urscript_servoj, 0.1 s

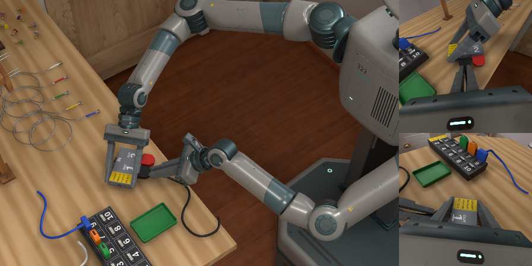R joints 68 62 -82 86 -81 34 -25, 748 -383 20, 56 45 -69, 62 -79 -1, 70. L joints 53 -10 -68 78 -156 57 27, 652 -339 26, 50 -62 -60, -78 -63 0, 9. Torso joints 596. Camera 1209 586 1614, -38 -48 -79, -78 63 -1
servoj([1.1922, 1.0777, -1.4361, 1.4926, -1.4067, 0.5930, -0.4434]) # right
rq_move(116) # right
servoj([0.9172, -0.1737, -1.1854, 1.3688, -2.7271, 0.9954, 0.4764]) # left
rq_move(237) # left
set_torso([0.596])

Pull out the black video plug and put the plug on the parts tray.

servoj([1.1906, 1.0758, -1.4321, 1.4789, -1.3967, 0.5983, -0.4636]) # right
rq_move(136) # right
servoj([0.9010, -0.1389, -1.1888, 1.4405, -2.7282, 1.0335, 0.4882]) # left
rq_move(255) # left
